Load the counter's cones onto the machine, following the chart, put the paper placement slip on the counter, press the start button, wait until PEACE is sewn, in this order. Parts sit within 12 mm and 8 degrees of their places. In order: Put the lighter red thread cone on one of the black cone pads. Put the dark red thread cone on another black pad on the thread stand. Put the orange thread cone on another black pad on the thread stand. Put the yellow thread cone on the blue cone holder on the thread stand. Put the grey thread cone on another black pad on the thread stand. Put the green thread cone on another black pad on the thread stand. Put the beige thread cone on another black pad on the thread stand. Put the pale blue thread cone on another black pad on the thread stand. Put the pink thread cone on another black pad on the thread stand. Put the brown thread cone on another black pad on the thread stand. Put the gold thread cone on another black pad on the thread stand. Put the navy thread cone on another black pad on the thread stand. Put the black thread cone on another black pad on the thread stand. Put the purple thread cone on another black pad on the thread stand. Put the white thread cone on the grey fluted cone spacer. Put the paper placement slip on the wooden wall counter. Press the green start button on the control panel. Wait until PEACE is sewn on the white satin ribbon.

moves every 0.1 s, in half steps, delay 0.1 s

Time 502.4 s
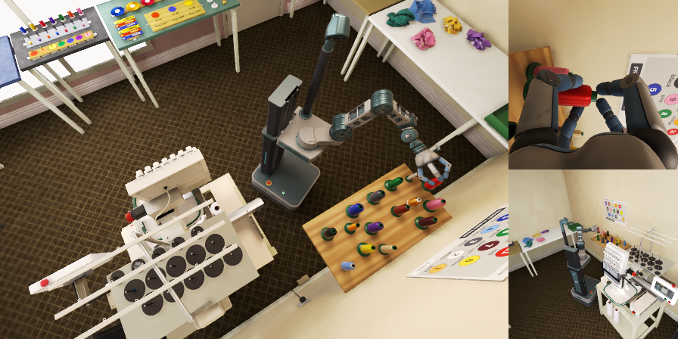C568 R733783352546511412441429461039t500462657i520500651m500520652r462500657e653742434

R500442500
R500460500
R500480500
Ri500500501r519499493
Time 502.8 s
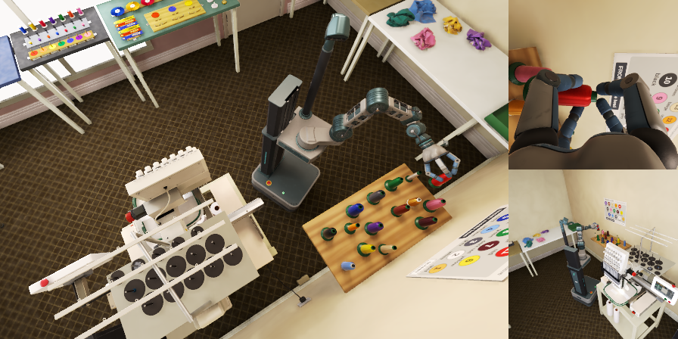C568 R733771352546511412441430460039t500462657i520500651m500520652r462500657e647740434

hold
hold
R489490495502500502500
R477478490504498504500
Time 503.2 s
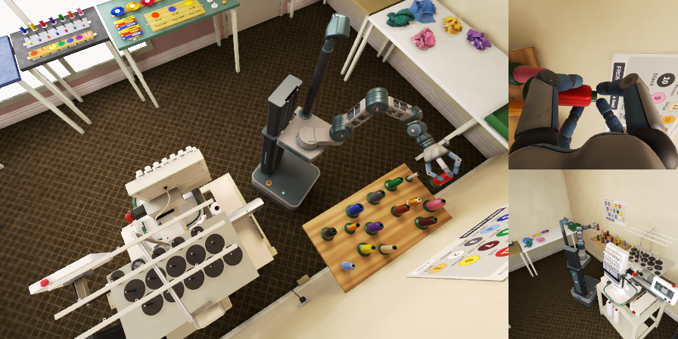C568 R733770352546511412441430461039t500462657i520500652m500520652r462500657e647739434

R458460484506498503500
R443446478509498505500
R427430471511500505500
R412420467508502503500
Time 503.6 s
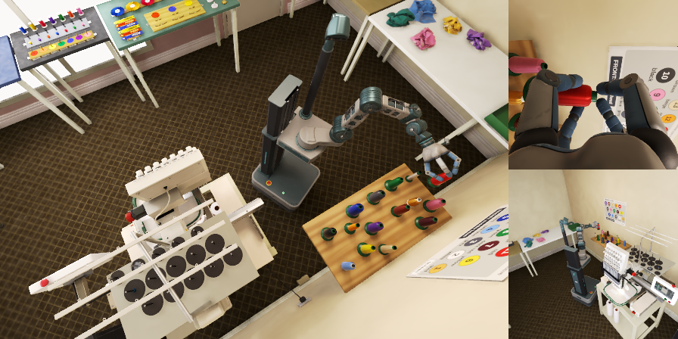C568 R726763349546516413443430457039t500462657i520500652m500520652r462500657e636737433

R404416466506502503500
R402418466504502502500
R398422466502504502500
R396424468
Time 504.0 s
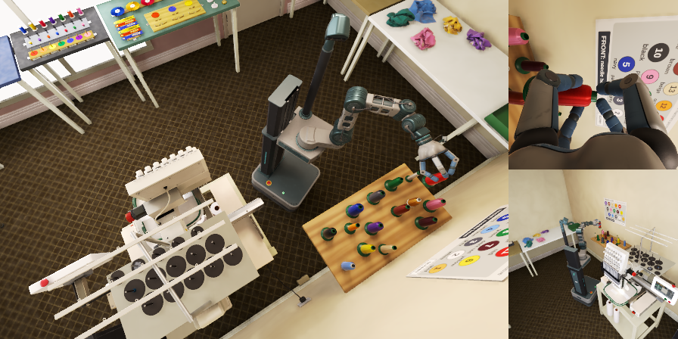C568 R706746342545521413444431454039t500462657i520500652m500520652r462500657e618737433

R395424473500504500500
R393426473
R391430477498504498500
R389432479498504498500
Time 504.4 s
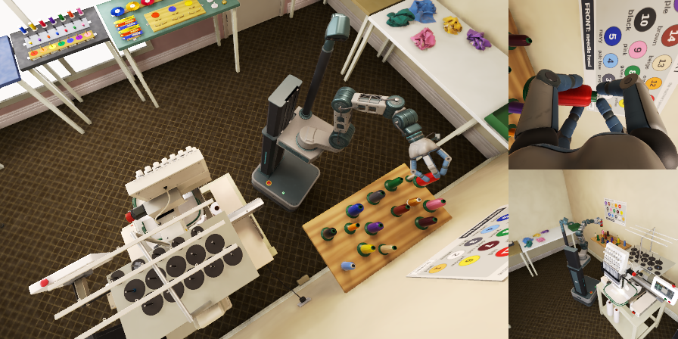C568 R684730336543522412443431455039t500462657i520500652m500520652r462500657e606740435

R388432481496504498500i499500499r519499493
R388432483496506498500r519499493
R386434488496508496500r519499493
R387436492494508497500r519499494
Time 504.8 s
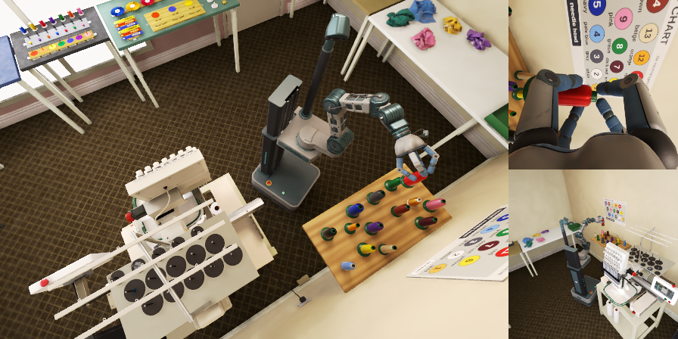C568 R660716332540519410441430459039t500462657i520500652m500520652r462500657e598744436

R385440494494508497500r519499494
R387442494494510497500r519499494
R399448496494510499500r519499493
R417458498494508499500r519499493
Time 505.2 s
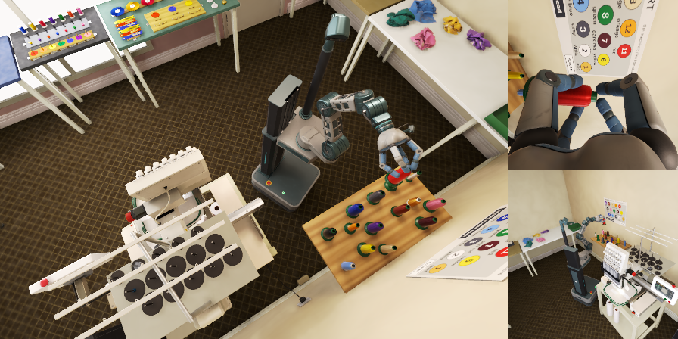C568 R636703331535514407437430465039t500462657i520500652m500520652r462500657e591746433

R438470500496506498500r519499493
R458478500498504498500r519499493
R480488500r519499493
Rr519498493
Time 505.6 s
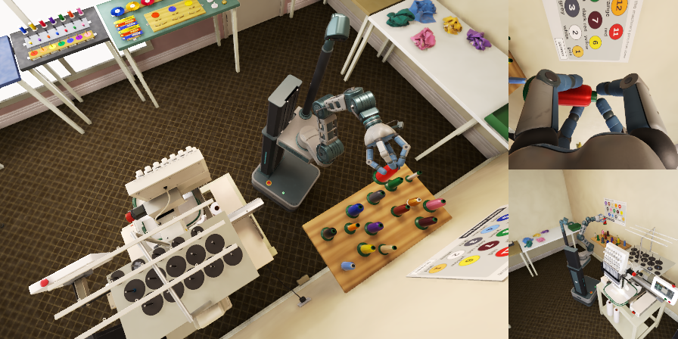C568 R621696331531511406435430470039t500462657i520500652m500520652r462500657e586747430

Rt500511497r519498494
Rr519498494
Rr519498494
Rr519498493 B499500501
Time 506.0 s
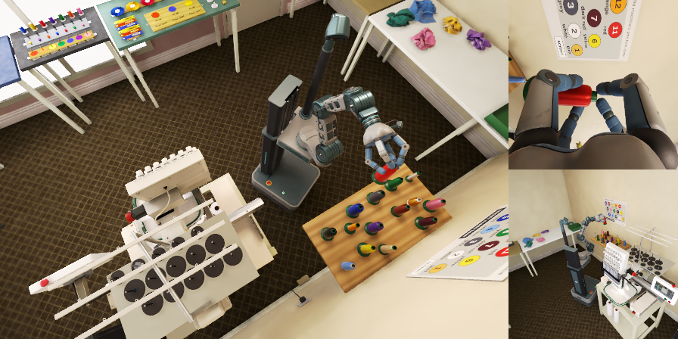C568 R621695330531511406435430470039t500462657i520500652m500520652r462500657e586746430

Rr519498493 B495500504
Rr519498493 B489500509
Rr519498493 B483500515
Rr519498493 B477500519
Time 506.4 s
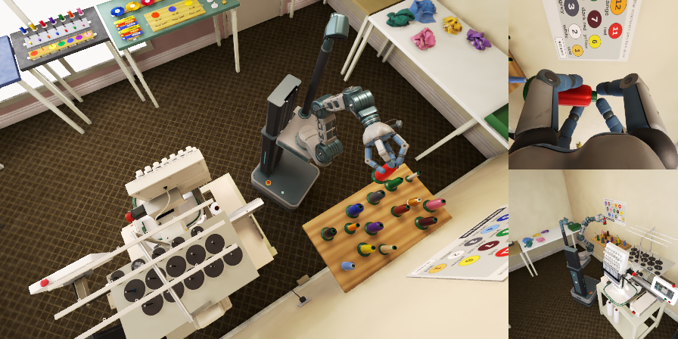C568 R620696332532511406436430470039t500462657i520500652m500520652r463500657e584746431

Rr519498493 B472499523
Rr519498493 B466499528
Rr519498493 B461499531
R498498502r519498493 B457499534
